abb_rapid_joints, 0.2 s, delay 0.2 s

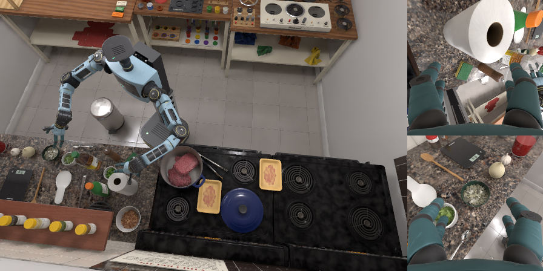R joints 68 34 -65 92 -153 86 -22, 656 -202 158, 68 -26 -69, -34 -94 2, 105, tips 19 -61 131, 19 60 131, -19 60 131, -19 -60 131. L joints 64 68 -39 85 -80 94 -44, 524 368 240, 26 -44 -86, 43 -74 51, 112, tips 18 66 131, 19 -66 131, -19 -66 131, -19 66 131. Torso joints 766. Base. Camera 485 888 1490, -29 -22 -93, -59 81 -1
T_ROB_R: MoveAbsJ [67.6,33.5,-65.0,91.9,-152.9,86.4,-22.1], vmax, fine, tool0;
T_ROB_R: g_MoveTo 104.8;
T_ROB_R: Set_thumb [18.5,-60.6,131.1];
T_ROB_R: Set_index [18.6,60.3,131.3];
T_ROB_R: Set_middle [-18.6,60.0,131.2];
T_ROB_R: Set_ring [-18.6,-59.9,131.4];
T_ROB_L: MoveAbsJ [64.4,68.0,-38.8,84.7,-79.7,94.4,-44.3], vmax, fine, tool0;
T_ROB_L: g_MoveTo 111.7;
T_ROB_L: Set_thumb [18.4,66.4,131.2];
T_ROB_L: Set_index [18.6,-65.8,130.8];
T_ROB_L: Set_middle [-18.6,-66.2,131.1];
T_ROB_L: Set_ring [-18.6,65.9,131.0];
Set_torso [765.6];
Set_base [0.0,0.0,0.0];

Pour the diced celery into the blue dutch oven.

T_ROB_R: MoveAbsJ [70.7,18.9,-73.5,70.2,-150.9,70.9,-25.1], vmax, fine, tool0;
T_ROB_R: g_MoveTo 104.6;
T_ROB_R: Set_thumb [18.5,-60.1,131.9];
T_ROB_R: Set_index [18.6,60.4,131.2];
T_ROB_R: Set_middle [-18.6,60.1,131.1];
T_ROB_R: Set_ring [-18.6,-59.9,131.3];
T_ROB_L: MoveAbsJ [64.3,68.0,-38.8,84.8,-79.6,94.4,-44.3], vmax, fine, tool0;
T_ROB_L: g_MoveTo 111.3;
T_ROB_L: Set_index [18.6,-66.2,130.7];
T_ROB_L: Set_middle [-18.6,-66.1,131.2];
T_ROB_L: Set_ring [-18.6,65.8,131.1];
Set_base [-0.1,0.1,0.0];
